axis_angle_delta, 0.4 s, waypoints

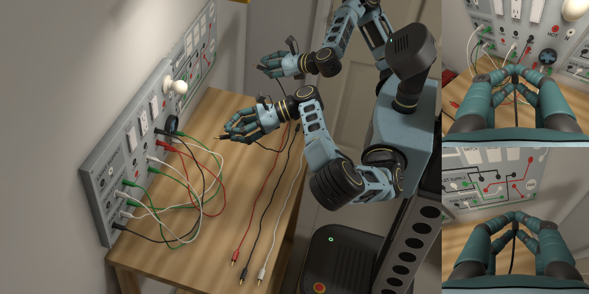R 480 -104 232, 87 -25 -42, -27 -96 0, 0, tips 19 -6 131, 19 6 131, -19 9 132, -19 -9 132. L 483 239 243, 83 39 -40, 44 -90 3, 0, tips 19 5 131, 19 -7 132, -19 -9 131, -19 9 132. Base. Camera 188 1164 1169, 23 -66 -71, -94 -34 0

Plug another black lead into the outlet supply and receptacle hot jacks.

right position: 0.1 5.6 2.4; rotation: 0.01 -0.66 0.75 1.1; gripper: 0.0; thumb: 0.0 0.4 -0.2; index: 0.0 -0.7 -0.3; middle: 0.0 -1.0 -0.4; ring: 0.0 0.9 -0.4
left position: -1.7 2.8 1.2; rotation: 0.66 0.51 -0.55 2.2; thumb: 0.0 -0.6 -0.3; index: 0.0 0.9 -0.4; middle: 0.0 0.8 -0.4; ring: 0.0 -0.9 -0.4
base: 0.0 0.0 0.0
